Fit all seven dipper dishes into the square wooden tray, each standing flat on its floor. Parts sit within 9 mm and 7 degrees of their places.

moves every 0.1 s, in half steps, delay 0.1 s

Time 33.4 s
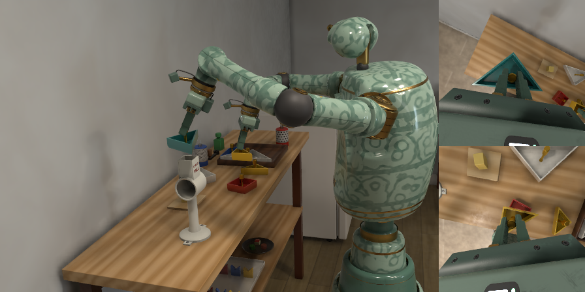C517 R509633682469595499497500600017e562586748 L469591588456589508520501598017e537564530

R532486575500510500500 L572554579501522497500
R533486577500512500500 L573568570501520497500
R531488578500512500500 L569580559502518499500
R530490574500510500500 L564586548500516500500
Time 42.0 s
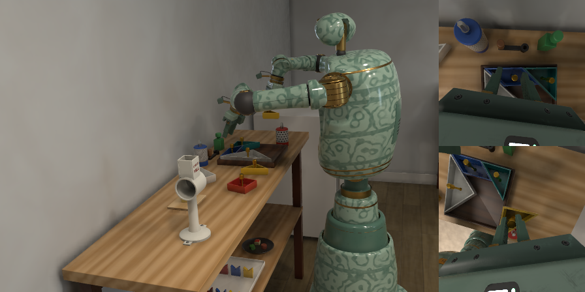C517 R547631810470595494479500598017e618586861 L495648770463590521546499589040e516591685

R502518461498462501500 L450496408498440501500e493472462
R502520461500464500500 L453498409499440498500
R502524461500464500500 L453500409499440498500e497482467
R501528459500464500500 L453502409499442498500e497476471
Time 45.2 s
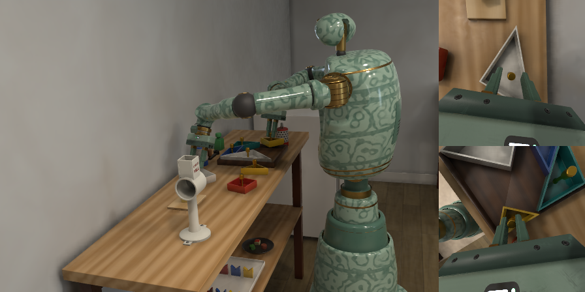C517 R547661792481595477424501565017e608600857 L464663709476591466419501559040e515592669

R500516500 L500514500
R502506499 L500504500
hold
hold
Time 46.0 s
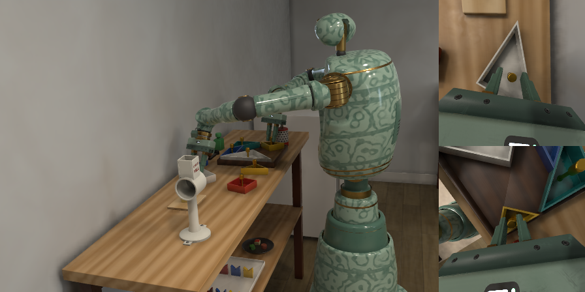C517 R547664792481595477424500565040e608602857 L464666709476591466419501559017e515594670

hold
R502494499 L500490500
R502484499 L500474500
R501470504500502500500 L502454499
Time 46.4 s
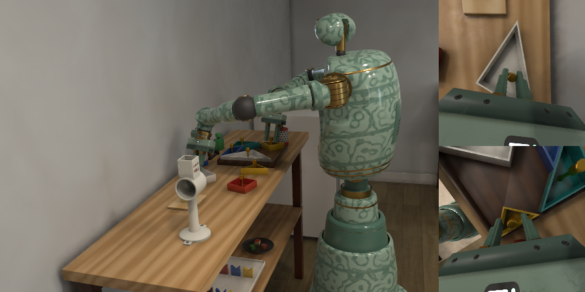C517 R547663792481595477424500565040e608601857 L464664709476591466419501559017e515593669

R502460510500506500500 L503434501500502500500
R499454520498516501500e514472509 L513426510500514500500
R497450536498526501500 L529428523500536500500
R495450547497534503500 L542440535500552500500
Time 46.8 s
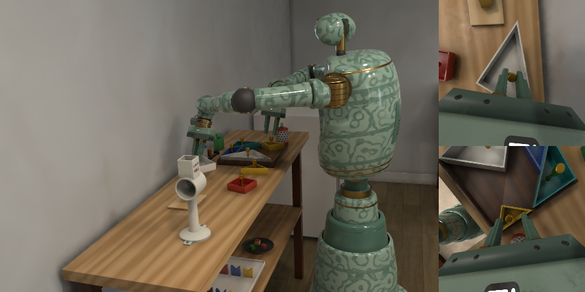C517 R547653797478595478432501573040e612595859 L467650711472591470428501569017e515583665

R495458552497538503500 L548454539500558500500
R495466553499538503500 L549466541500560500500
R495470553500538504500 L549476543500560500500
R495472553500538504500 L549480543500562500500
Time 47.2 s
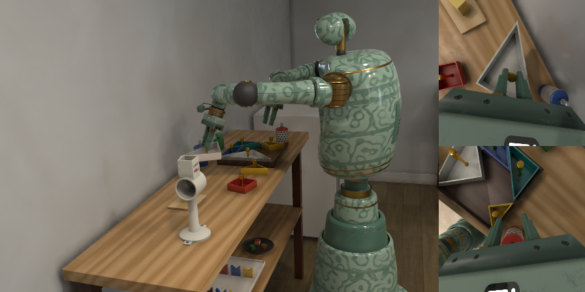C517 R545645809469594485456500590040e620592861 L477642720461591486466500594017e516578659

R495474553500538504500 L551480542500562500500
R495478553500538504500 L552482544499560498500
R495480553500538504500 L552486544499560498500
R496480555500538504500 L551488542500560500500
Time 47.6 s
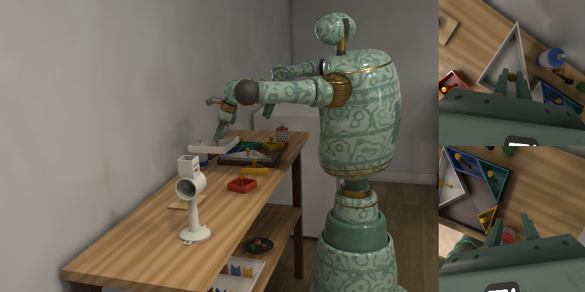C517 R544640821463593494484500599040e626590863 L488638730459591505513500599017e516577656

R496482555500538504500 L555490541502560499500
R497484553500536504500 L556490542502560499500
R497486546501532504500 L556494542500562500500
R498488538501526504500 L555494541500562500500
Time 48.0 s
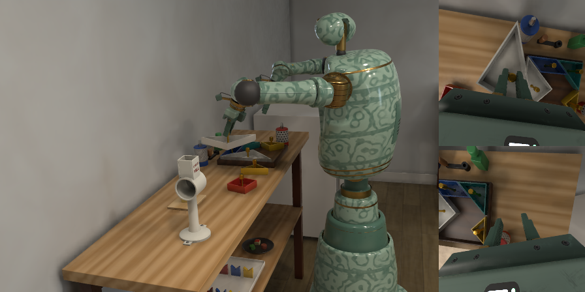C517 R543637832460592504511500599040e630589863 L500637739466591523556500583017e517577654

R500492526501518502500 L555494541502560499500
R500496515500512500500 L557496540502560499500
R500498506 L557498540500560500500
L557500540500560500500
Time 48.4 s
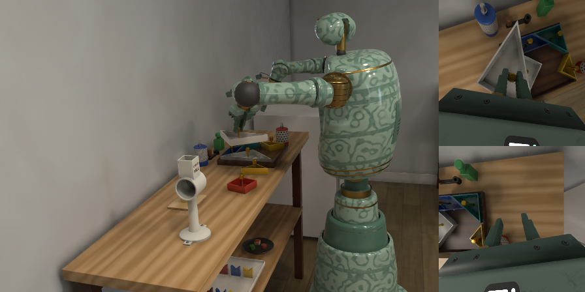C517 R543636836460591508521500598040e630589863 L512636748481591537588499548017e516578656

L557502540502560499500
L558504537502560499500e496498527
L557504535500562500500e496498532
L557506535500562500500e495506536
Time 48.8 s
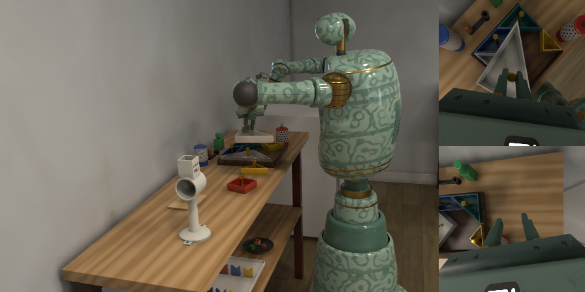C517 R543636836460591508520500598040e630589863 L525637756500591542600499503017e515579662

L557510535500560500500e495512541
L559514535501560502500e496510549
L558518533503560501500e498512550
L556528532502558499500e500518554
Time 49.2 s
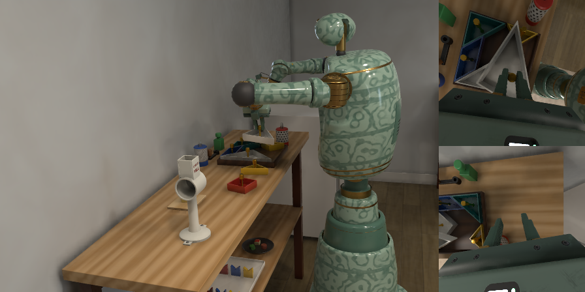C517 R543636836460591508520500598040e630589863 L538641764519590538590499457017e514581672

L550538529500554500500
L539544521500542500500
L519542510501522502500
L507532501500508500500
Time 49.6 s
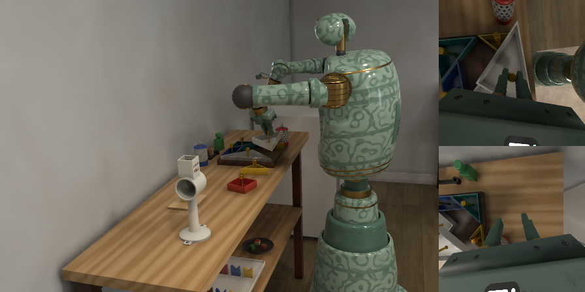C517 R543636836460591508520500598040e630589863 L546650769530590531573499432017e515587682

L502514499
L502504499500500500500
hold
hold
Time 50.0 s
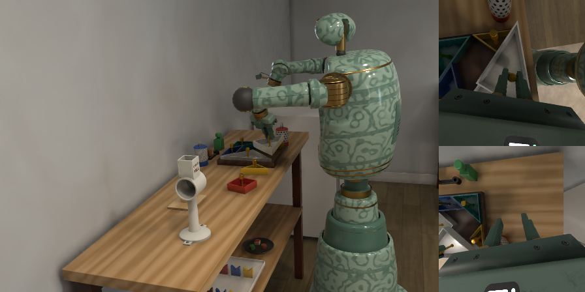C517 R543636836460591508520500598040e630589863 L546653769530590530572499431017e515588683

L499496498
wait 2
L500502500500502500500
L500510500
L502522499500502500500
L502530499
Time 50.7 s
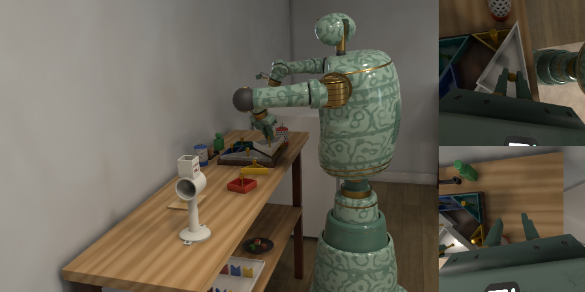C517 R543636836460591508520500598040e630589863 L546655769531590530572499430017e515590683

L501534497
L499532498
L499522498
L500508500
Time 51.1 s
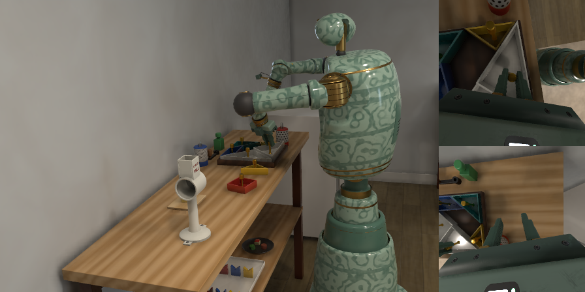C517 R543636836460591508520500598040e630589863 L546662769531590530572498430017e516594684

hold
L502498499
hold
hold
L502500499500500500523
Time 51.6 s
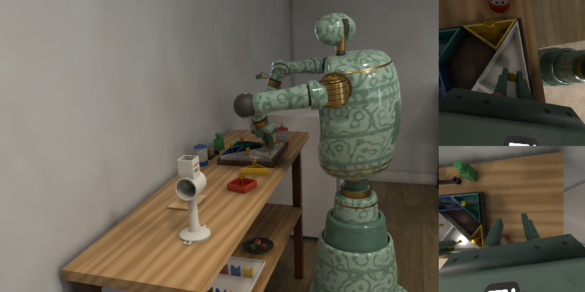C517 R543636836460591508520500598040e630589863 L546663769531590530572499430017e516594684

hold
hold
hold
R499500487500494500500 L499492498
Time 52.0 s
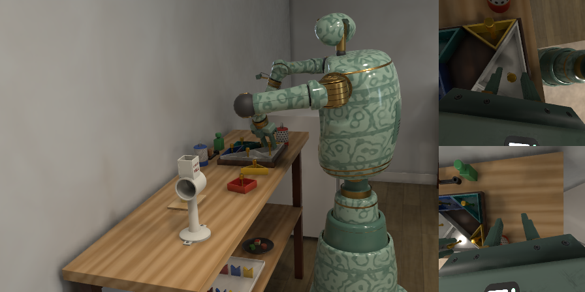C517 R543636836460591508520500598040e630589863 L546663769531590530571499430040e516594684

R496500467501486502500 L499480496
R488502442501476502500 L494466485500494500500
R483504421500464500500e459500495 L486456465500486500500
R482506402502456499500 L476458441500478500500
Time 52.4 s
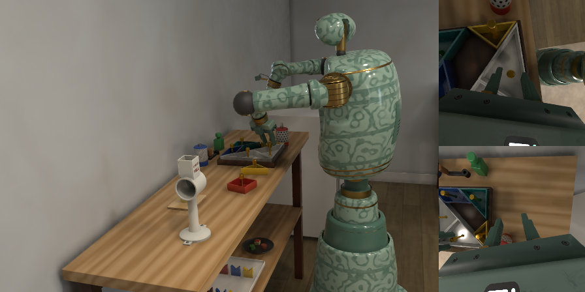C517 R540637825459591501502500600040e625590862 L545656765529590531575499434040e515590679

R479506388500450500500 L468464425500470500500
R479506381500448500500 L463472413500466500500
R480508381500446500500 L461478412500464500500
R480508381498446501500 L460484410499464498500
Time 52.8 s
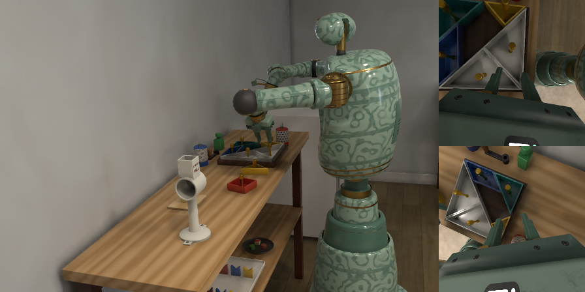C517 R536638799462591486464499593040e609592858 L536650747520590538589500455040e516586656

R481510383498448501500 L461488408497464499500
R481510383500448500500 L461492408498464501500
R480510381498446501500 L459494407498464501500
R482512380498446501500 L459496407499464498500
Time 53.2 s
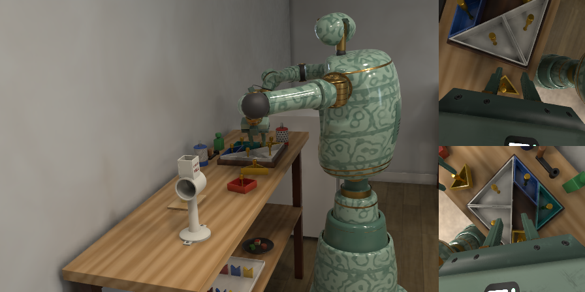C517 R532641773471591471430500571040e590595848 L527648727509591541598499481040e524585634

R484514384498446501500 L459498409499464498500
R483514386499448503500 L460500406498464501500
R483514386499448503500 L460502406498464501500
R483516388498448501500 L461506408498464501500
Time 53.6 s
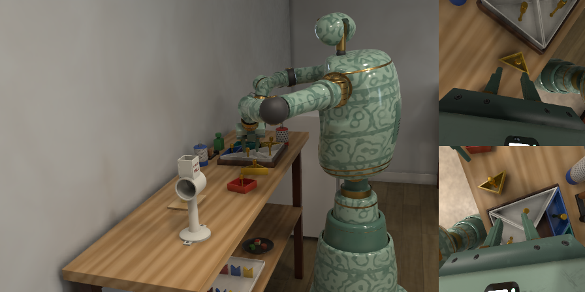C517 R528644748484591462407500537040e574596832 L518648707497591542600499508040e539586615

R483520388498448501500 L459510407498464501500
R486526394500450500500 L460512410499464498500
R485532403500454500500 L463516418499468498500
R487534425498464501500 L472522436498474501500
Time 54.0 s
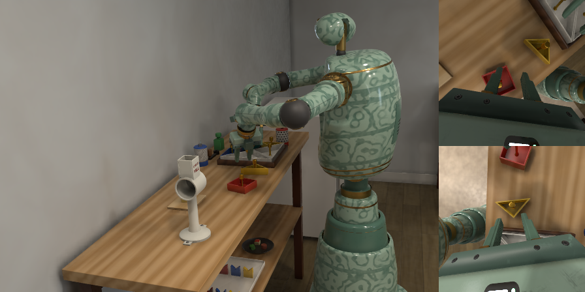C517 R525650724500591458400500500040e562598810 L510651687487591539594498534040e552586605

R493536455498480501500 L484528459498484501500
R497530482499492503500 L493524483
R499518496 L499514496
R501506502500500500500
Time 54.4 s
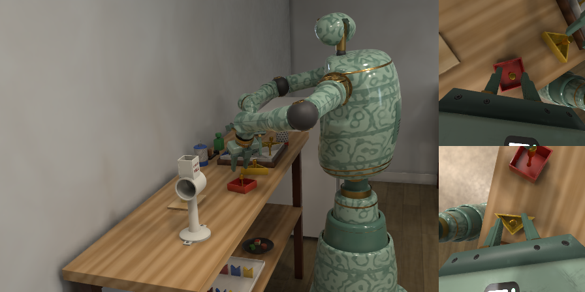C517 R524656718504591458401499490040e561601802 L507656682484591537591499541040e555587603

hold
hold
L501500502500498500500
R500500500
R500500500
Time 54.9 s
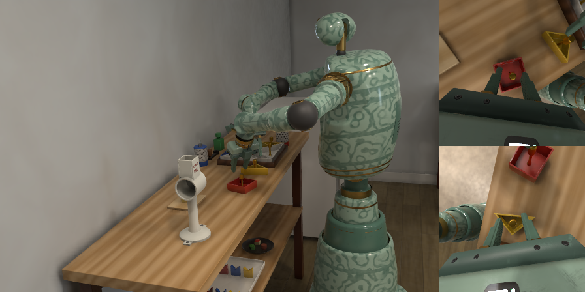C517 R524656718504591458401500490040e561601802 L507656682484591537591499542040e555587603

hold
R501500502
R502504506498500501500
R505514507
R503524503
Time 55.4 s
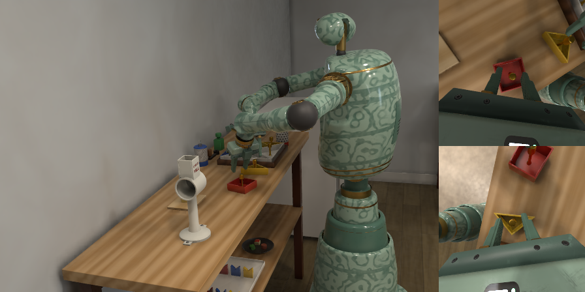C517 R524657719504590457401499490040e561602803 L507656682484591537591499542040e555587604

R501530502
R500532500
R500526500
R502516499
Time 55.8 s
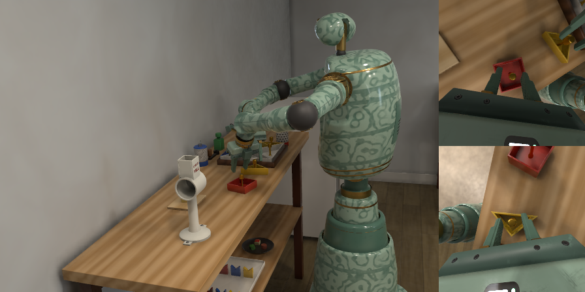C517 R524664719504590457401499490040e562606803 L507656682484591537591499542040e555587604

hold
hold
hold
R501500502500500500460
hold
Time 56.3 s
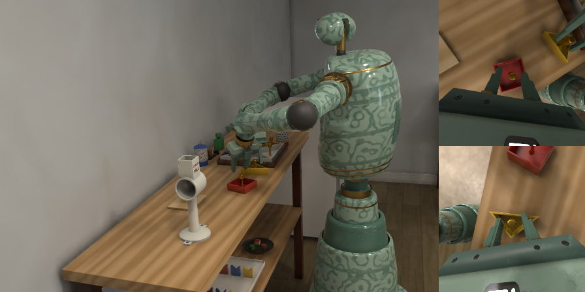C517 R524665719504590457401499490040e562606803 L507656682484591537591499542040e555587604

hold
hold
R500490500
R500476500
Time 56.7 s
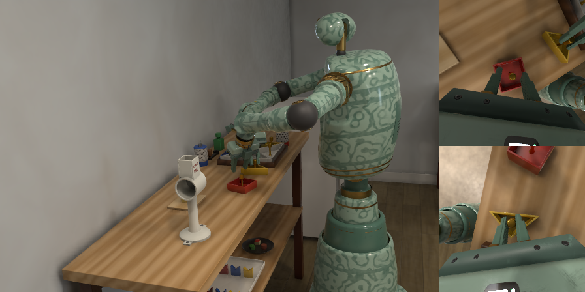C517 R524665719504590457401500490017e562606803 L507656682484591537591499542040e555587604

R502458499
R502442499
R499434513500512500500
R494432535500530500500
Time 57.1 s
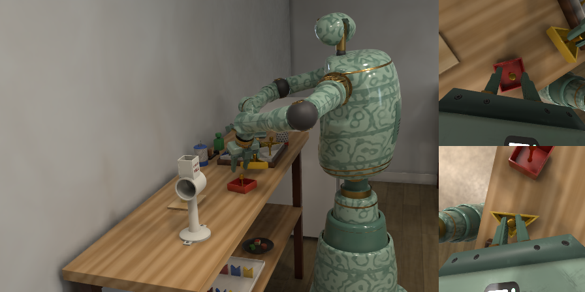C517 R524655719503590457400499491017e561600805 L507656682484591537591499542040e555587604

R490442551500544500500
R490458560499552498500
R489472565499556498500
R490482566500558500500
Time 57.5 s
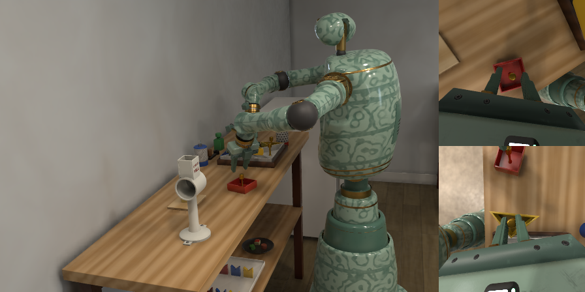C517 R522644731489590459403500526017e565595818 L507656682484591537591499542040e555587603

R490488566500558500500
R490492566500558500500e526504543
R491494568500558500500
R491498568500556500500
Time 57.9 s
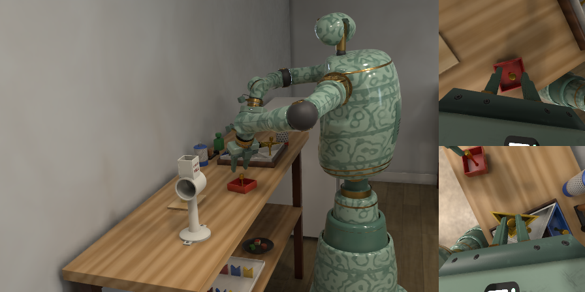C517 R519642746472590467424500565017e571595828 L507656682484591537591499542040e555587603

R491500568500556500500
R492504568500558500500
R493508569500558500500
R494512571499556498500
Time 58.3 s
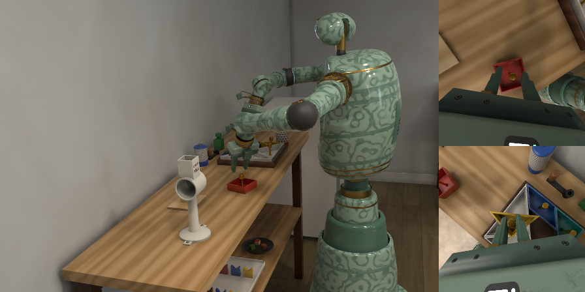C517 R517643761460590482459500591017e576595834 L507656682484591537591499542040e555587604

R494518567499554498500
R494526565500552500500
R497532551500542500500
R498534529500524500500
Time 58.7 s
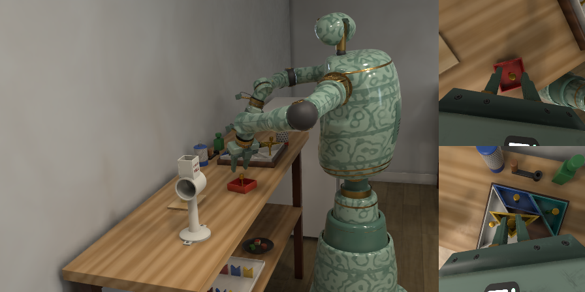C517 R515648776457590498497501600017e579598838 L507656682484591537591499542040e555587604

R501530513502510499500
R501516504
R502506499
hold
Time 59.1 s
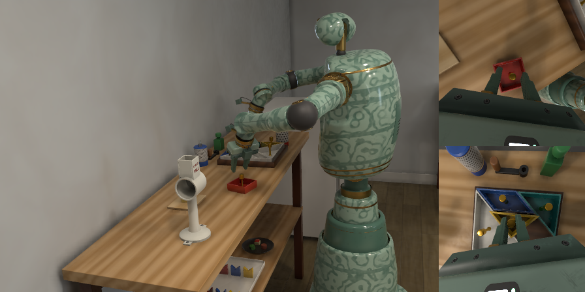C517 R515653778457590502505500600017e579600837 L507656682484591537591499542040e555587604

hold
hold
R499502498499502503500 L506506500501502502500
R497510497e497498499 L511512500
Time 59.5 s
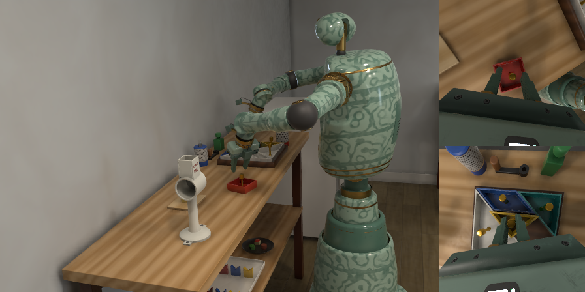C517 R515654778457590502506500600017e579600837 L508657682484591537591499541040e555587603

R499522498e497496497 L508522499
R500530500e499506498 L504530499498500501500
R502536499e501518497 L500532500
R502534499 L500530500
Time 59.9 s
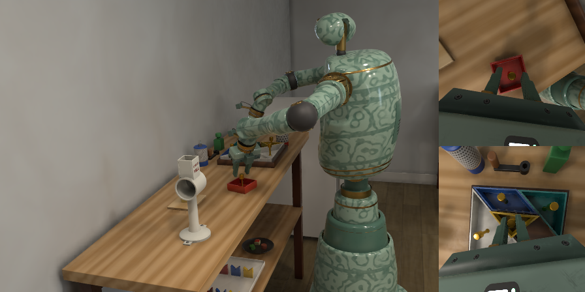C517 R515660778457590502506501600017e579602837 L509663682484591537591500541040e554588604

R500522500 L500518500
R502510499 L502510499
R502502499
hold
